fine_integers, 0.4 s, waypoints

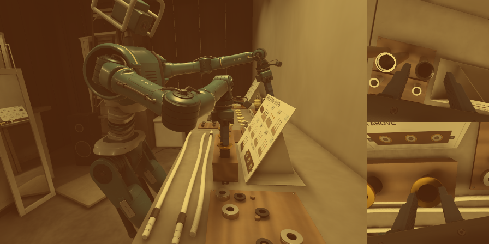R 405 -102 132, 1 1 -100, 19 -98 -1, 36. L 650 307 251, 26 0 -96, 0 -100 0, 56. Base. Camera 394 -874 388, -18 96 -23, 98 16 -7
40454,-10192,13227,-31202,-2994,-146,3605,64965,30732,25135,31130,6,4162,5628,0,0,0

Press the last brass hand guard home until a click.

40438,-10189,12444,-31192,-2989,-145,3605,64965,30732,25136,31128,6,4162,5628,-3,0,0
